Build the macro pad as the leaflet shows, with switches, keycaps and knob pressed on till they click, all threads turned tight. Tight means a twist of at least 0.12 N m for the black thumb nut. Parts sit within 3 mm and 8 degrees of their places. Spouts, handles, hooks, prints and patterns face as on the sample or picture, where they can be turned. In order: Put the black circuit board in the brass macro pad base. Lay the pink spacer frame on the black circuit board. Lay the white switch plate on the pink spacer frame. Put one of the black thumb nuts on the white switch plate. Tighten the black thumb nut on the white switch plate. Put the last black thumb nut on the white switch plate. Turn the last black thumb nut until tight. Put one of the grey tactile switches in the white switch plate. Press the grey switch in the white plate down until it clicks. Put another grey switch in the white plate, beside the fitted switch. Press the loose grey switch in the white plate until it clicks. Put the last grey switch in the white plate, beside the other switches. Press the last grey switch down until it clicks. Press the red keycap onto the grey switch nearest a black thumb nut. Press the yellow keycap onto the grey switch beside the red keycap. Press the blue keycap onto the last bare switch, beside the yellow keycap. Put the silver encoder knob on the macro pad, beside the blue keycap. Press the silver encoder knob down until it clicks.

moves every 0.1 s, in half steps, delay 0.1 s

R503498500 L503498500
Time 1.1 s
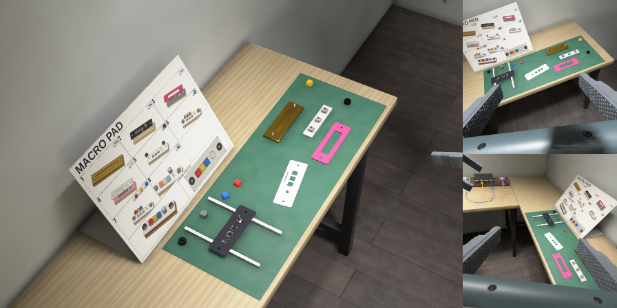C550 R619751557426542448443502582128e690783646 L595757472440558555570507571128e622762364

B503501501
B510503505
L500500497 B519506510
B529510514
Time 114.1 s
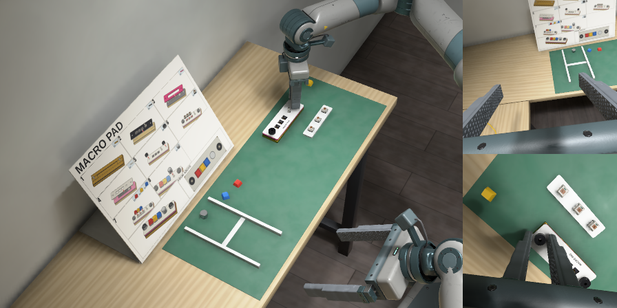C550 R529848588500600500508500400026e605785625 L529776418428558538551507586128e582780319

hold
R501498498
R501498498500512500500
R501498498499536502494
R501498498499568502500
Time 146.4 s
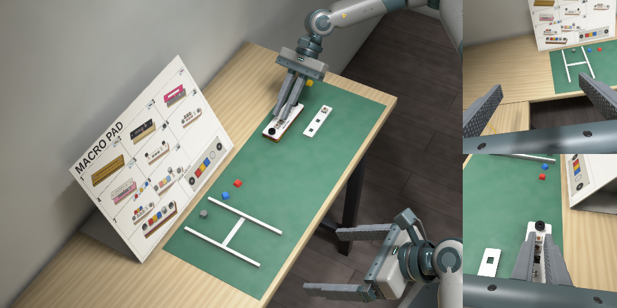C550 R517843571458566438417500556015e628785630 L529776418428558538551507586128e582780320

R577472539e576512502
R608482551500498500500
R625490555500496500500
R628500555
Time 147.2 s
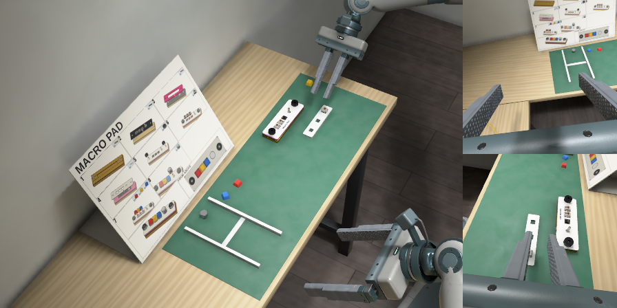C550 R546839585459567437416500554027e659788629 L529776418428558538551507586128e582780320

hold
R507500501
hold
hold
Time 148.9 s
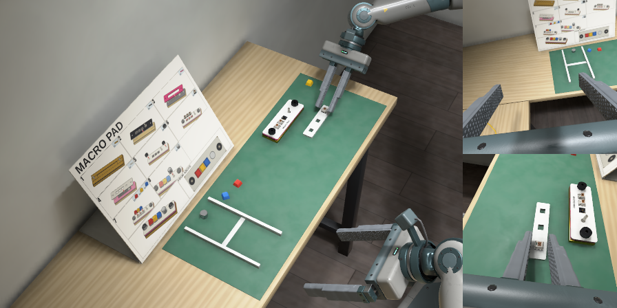C550 R548849582460567437416500554027e659789629 L529776418428558538551507586128e582780319

hold
R501498498
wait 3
R501486498
R501470498
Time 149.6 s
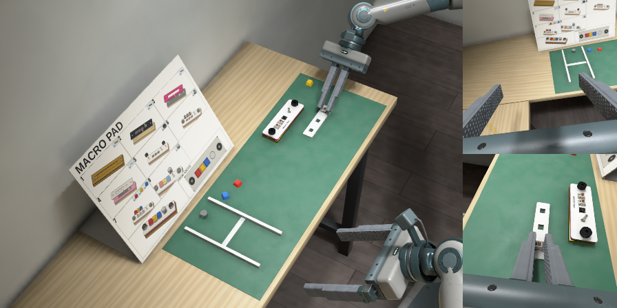C550 R548849582460567437416500554014e659789629 L529776418428558538551507586128e582780319

R495442496
R482422493
R447428483e447496508
R409450473500502500500e406498511
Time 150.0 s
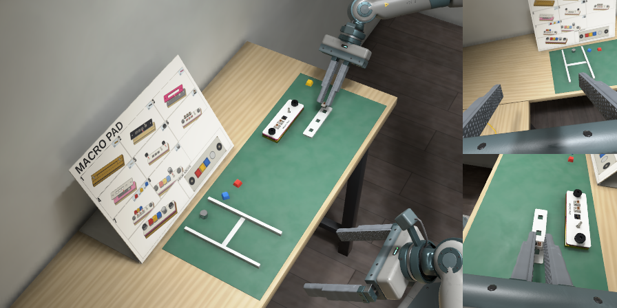C550 R547842582460567437416500554014e659788629 L529776418428558538551507586128e582780319

R381476465
R372492464500504500500
R393514467
R421532474
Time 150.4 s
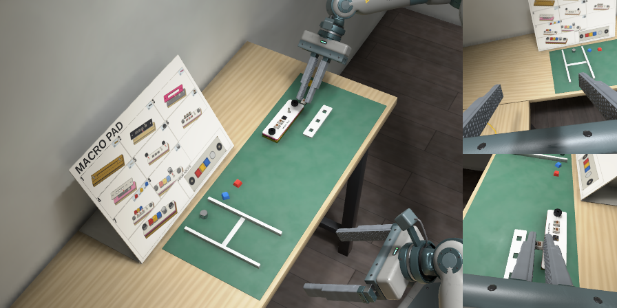C550 R531837578461567437416501554014e642787631 L529776418428558538551507586128e582780320

R456540485
R481540492500502503500
R494528498
hold
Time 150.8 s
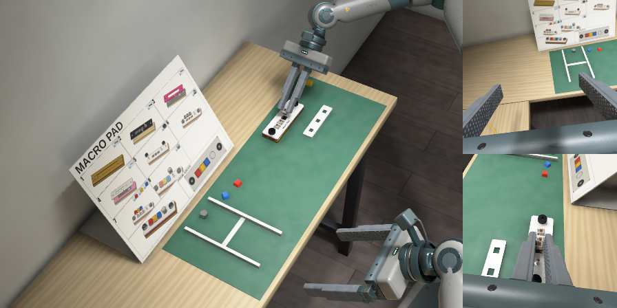C550 R520842575460567438416501555014e631786630 L529776418428558538551507586128e582780320

hold
hold
hold
R501500498
R501504498
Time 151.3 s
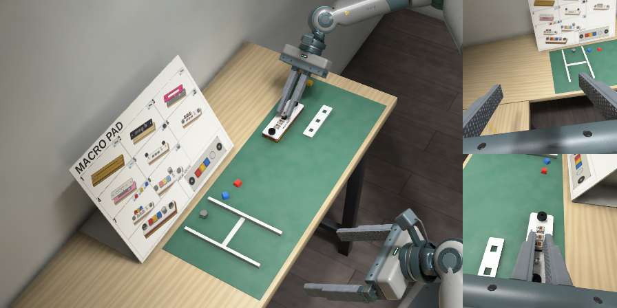C550 R520845575459567438417500555014e631786630 L529776418428558538551507586128e582780320

R501508498
R501512498
R503512497
R504512498
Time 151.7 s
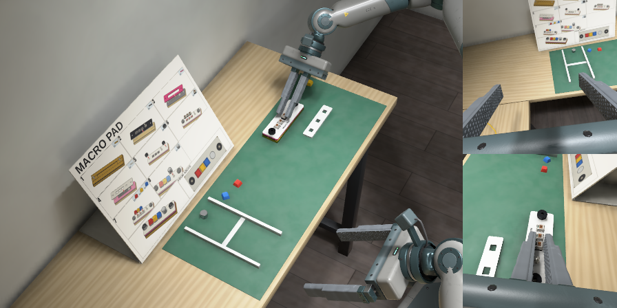C550 R520846575459567438417500555014e631786630 L529776418428558538551507586128e582780320

R504508498
hold
hold
hold
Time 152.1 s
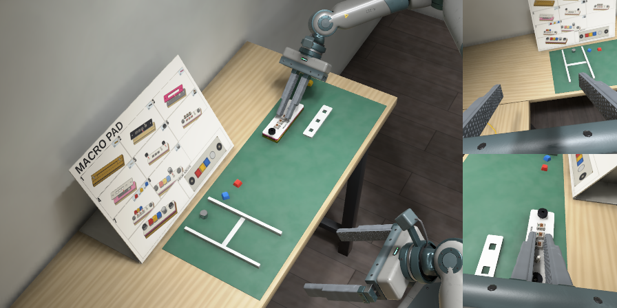C550 R520847575458566438417500555014e631786630 L529776418428558538551507586128e582780320

R501502498501500498510
R501502498501500498508
R501500498
hold
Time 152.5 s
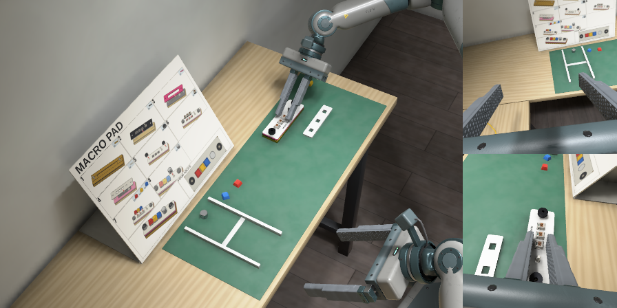C550 R520848575459567438417500555022e630786630 L529776418428558538551507586128e582780320

R503496500500500500500
R503492500
R501484498
R501480498
R503480497
hold
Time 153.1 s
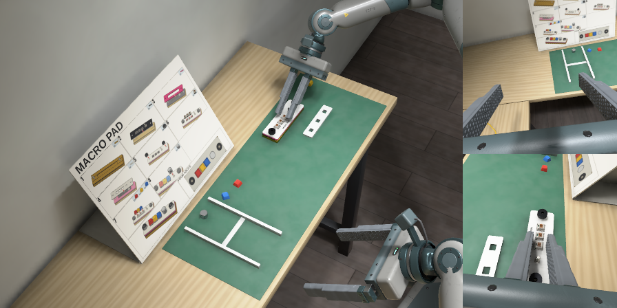C550 R520846575459567438417500555022e631786630 L529776418428558538551507586128e582780320

hold
hold
hold
R501496498500500500485
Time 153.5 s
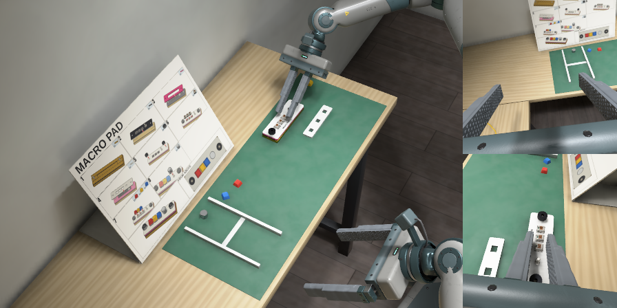C550 R520845575459567438417500555022e631786630 L529776418428558538551507586128e582780320

hold
hold
R501498498
R501502498
R501510498
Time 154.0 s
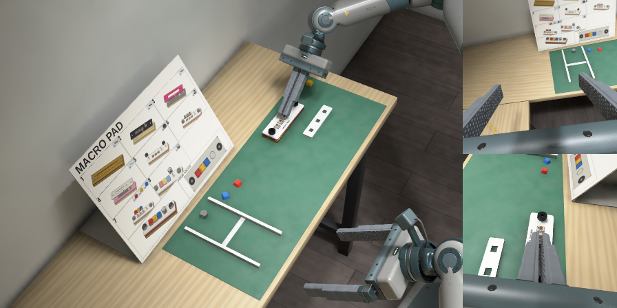C550 R520845575459567438417500555005e631786630 L529776418428558538551507586128e582780320

R503520500
R504528501
R507536501
R509544502
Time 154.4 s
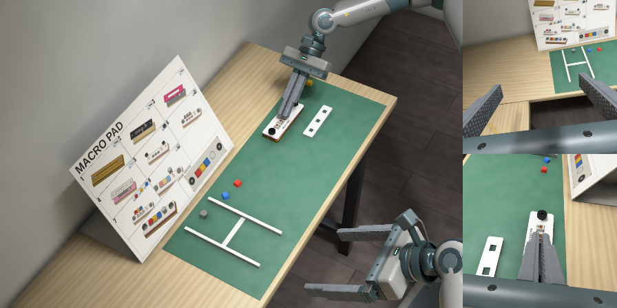C550 R520846575458566437417500555005e631786630 L529776417428558538551507586128e582780320

R509548502
R509550502
hold
hold
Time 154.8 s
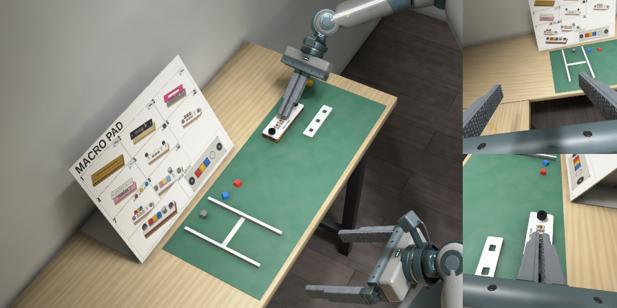C550 R520846575456564437417498556005e631786630 L529776417428558538551507586128e582781319

hold
R507540501
R506530499
R504510498
R503488497506500492509
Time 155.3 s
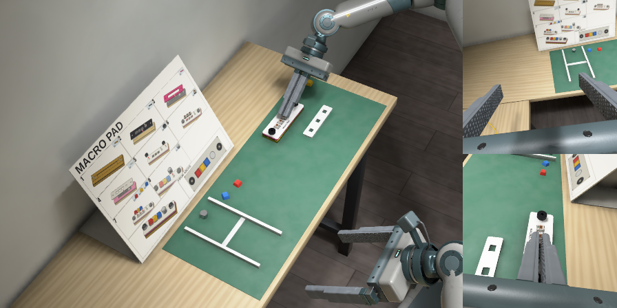C550 R520846575456564436417499556005e631786630 L529776417428558538551507586128e582781319

R503478497
R502468501
R506460502501502498500
R506462502501506498516
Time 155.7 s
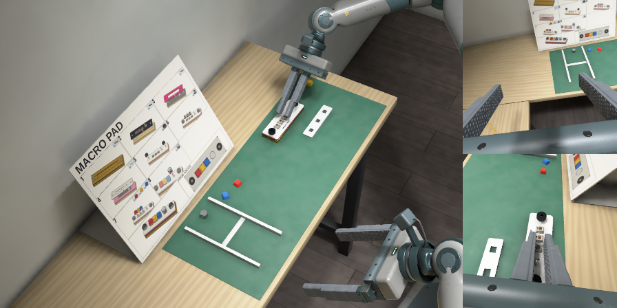C550 R520844575458566438417500556014e631786630 L528776418428558538551507586128e582780320

R495470483500522500500
R480476461500540500500
R471482443500550500500
R469486439499550502500
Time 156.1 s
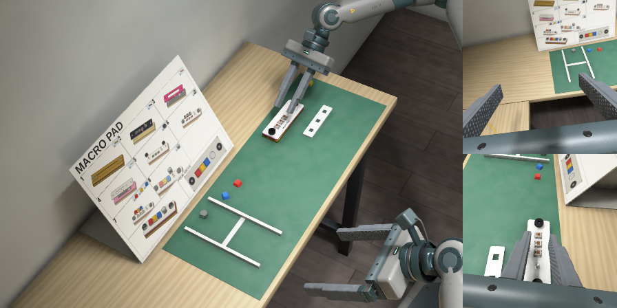C550 R519839573453567443423501564030e634785630 L529776418428558538551507586128e582780320

R469488439499548502500
R471492440497546503500
R470492442497546503500
R471494443499546502500
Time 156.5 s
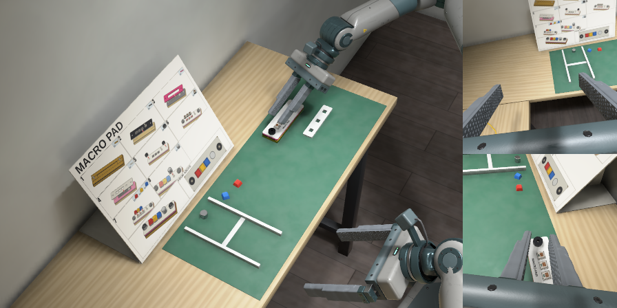C550 R514838564439567458443500582030e631785630 L529776418428558538551507586128e582780320

R470492445499546502500
R468490441500550503500
R465490435500558503500
R461490427499566504500e324510444
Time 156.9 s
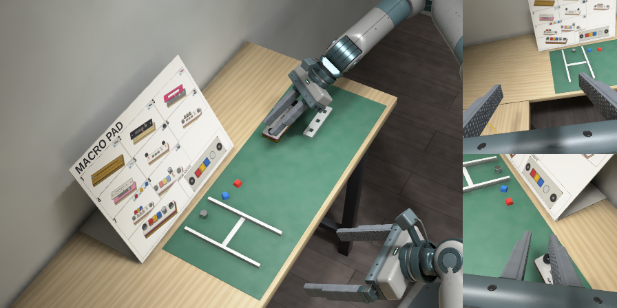C550 R509838555431567474466500594030e619786629 L529776418428558538551507586128e582780320

R458492422499572504500
R456494418499574504500
R458498415499576504500e270508358
R461504414500576503500e282508336
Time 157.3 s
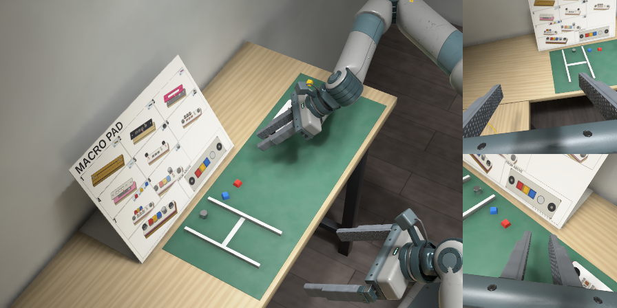C550 R502837543425566502502500600030e589788618 L529776418428558538551507586128e582780320

R463508416500574503500e305502318
R464516417502574501500e328486306
R471514425503564503500e365476324
R480510442503550503500e406468359
